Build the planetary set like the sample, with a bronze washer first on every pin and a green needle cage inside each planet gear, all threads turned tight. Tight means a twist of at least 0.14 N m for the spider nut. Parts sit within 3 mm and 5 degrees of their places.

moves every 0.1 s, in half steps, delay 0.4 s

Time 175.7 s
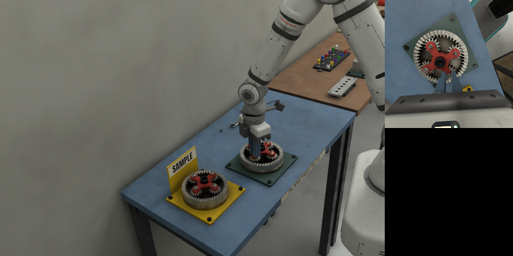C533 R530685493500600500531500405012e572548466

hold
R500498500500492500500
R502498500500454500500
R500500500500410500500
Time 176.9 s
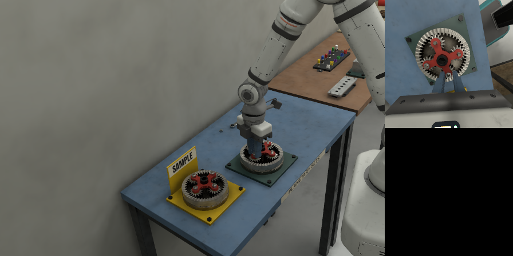C533 R529685493500600500564500423019e572548466

R500500500498382500500
R500500500498382500500
R500498500500382502500
R502498500500384502500
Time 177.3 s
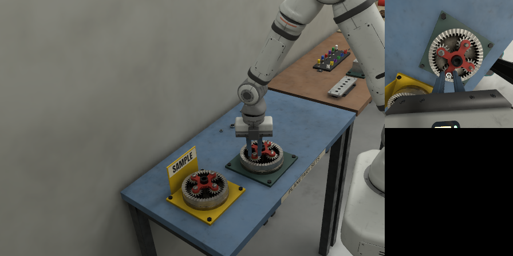C533 R529685493500600500600500496019e572548466

R502500500500384500500
R500500500500382500500
R500500500498382500500
R500500500498382500500
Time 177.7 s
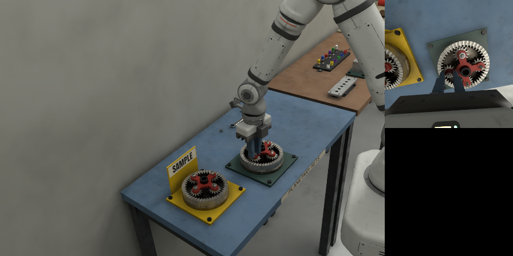C533 R529685493500600500569500572019e572548466

R500500500500384500500
R500500500500390500488
R500498500500430500500
R500500500500472500500
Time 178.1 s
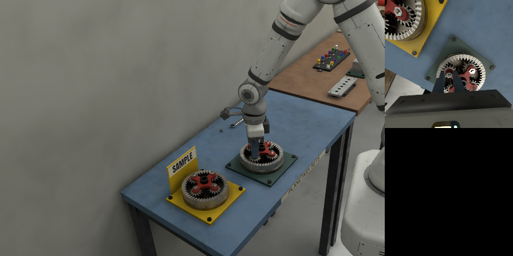C533 R530685493500600500493500600019e572548466

R500500500
hold
hold
R502500500500508500500
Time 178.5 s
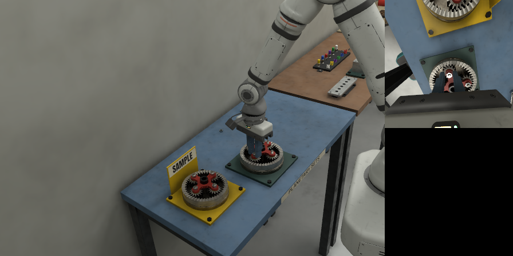C533 R529685493500600500436500577019e572548466

R502500500500550500500
R502500500500594500500
R502500498500618500500
R502500498500624498500
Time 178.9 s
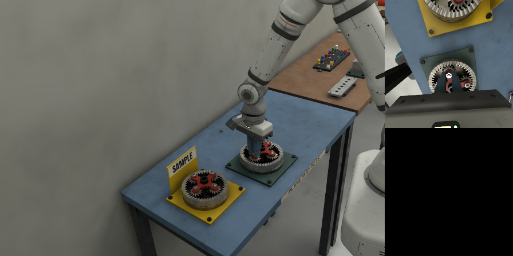C533 R529685493500600500436500577012e572548466

R502498498500624498500
R502498498500624498500
R502498498500624500500
R502498498500624500500
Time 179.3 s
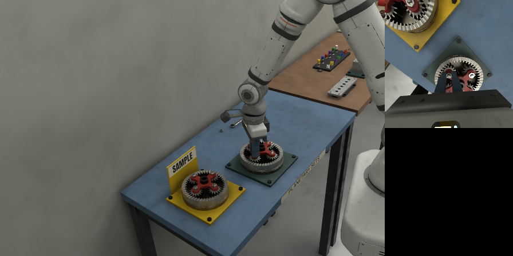C533 R529685493500600500496500600012e572548466

R502498498500624500500
R502498498500626498500
R502498498500626498500
R502498498500624498500
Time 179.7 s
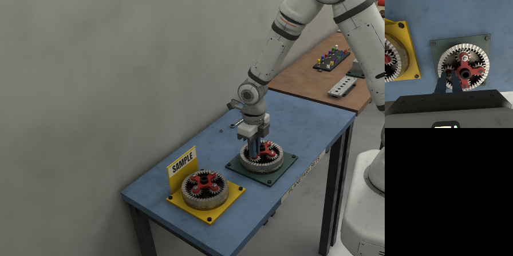C533 R529685493500600500575500567012e572548466

R502498498502624500500
R502498498502624500500
R500498498500624500500
R500498498500620500500
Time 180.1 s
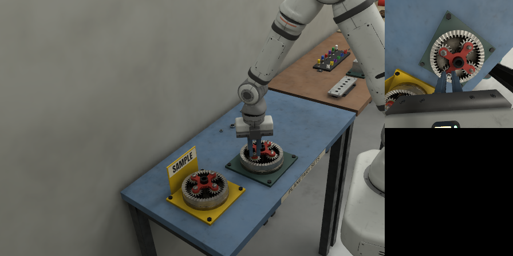C533 R529685493500600500599500484012e572548466

R500498498500594500500
R500498498500562500500
R500498498500532500500
hold
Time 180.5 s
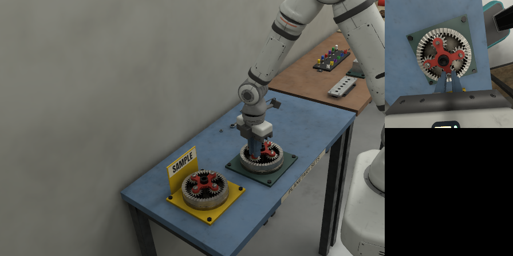C533 R530685493500600500551500414012e572548466

hold
hold
R502498498498500500510
R502498498498500500507
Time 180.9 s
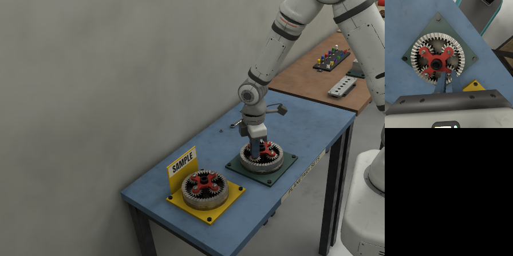C533 R529685493500600501515501401013e572548466

hold
hold
R498486502
R498464502
R496450511502492500500
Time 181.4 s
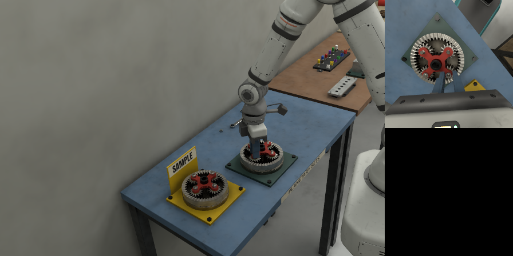C533 R530685493500600500515500401023e572548466

R493452521500478500500
R487470533500458500505
R485490541500436500500
R482504548500422500500
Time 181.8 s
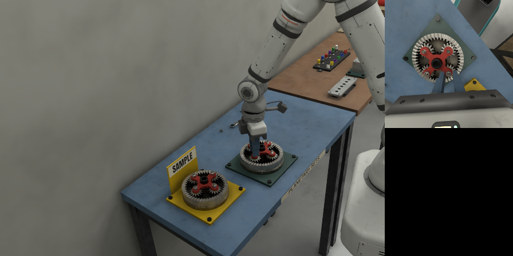C533 R529682493500600500515500401020e574546465

R479514554500416500500
R478518561500414500500
R476520561500414500500
R477520559500416500500
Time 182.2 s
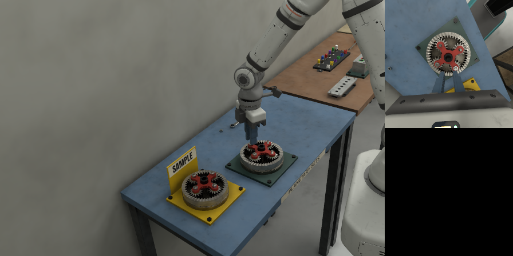C533 R527675499500600500542500409021e577545465

R477520559500416500500
R477520559500416500500
R477520559498414500500
R477520559500414502500
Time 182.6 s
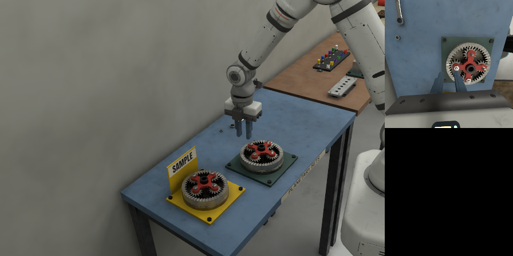C533 R523678511500600500586500449025e572550473

R477520559500416502500
R477520559500416500500
R477520559500414500500
R477520559500414500500
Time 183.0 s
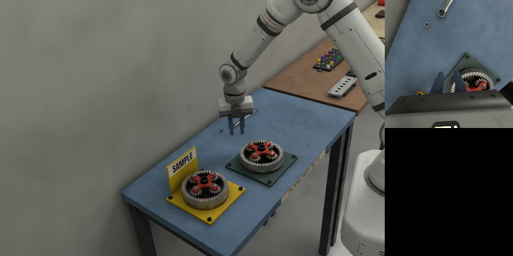C533 R518683523501600500600500507025e567557481

R477520559500416502500
R478520561500416502500
R477520559500416502500
R480522552500422500500
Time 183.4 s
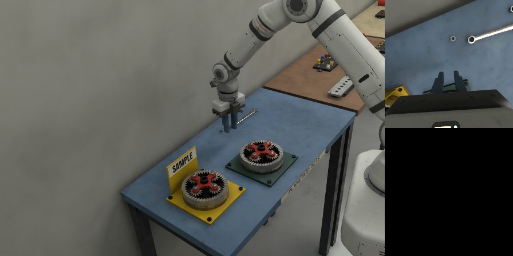C533 R513687536500600500578500563025e563565489

R483524543500436500500
R489520530500456500500
hold
hold
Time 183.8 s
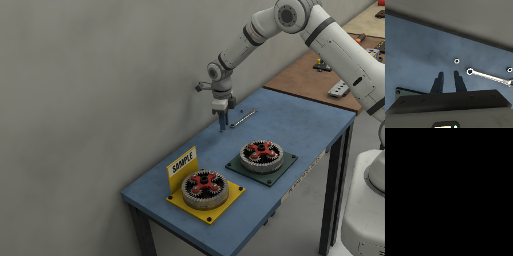C533 R509691548500600500528500596025e560574496

hold
R500500500
R500502500
R500512500500498500500
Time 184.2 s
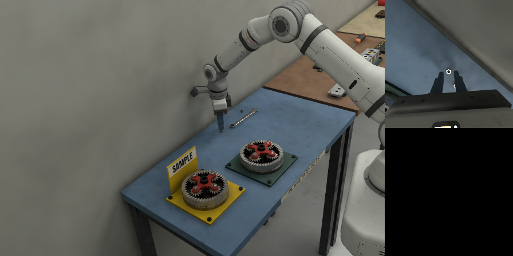C533 R506695555500600499495501600025e557581500

R500524500
R500526500
R498518500500500500482
R500508498
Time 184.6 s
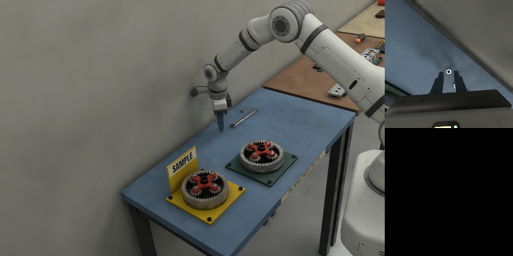C533 R506695555500600500495500600025e557581501

hold
hold
R500496500
R502480498500498500500
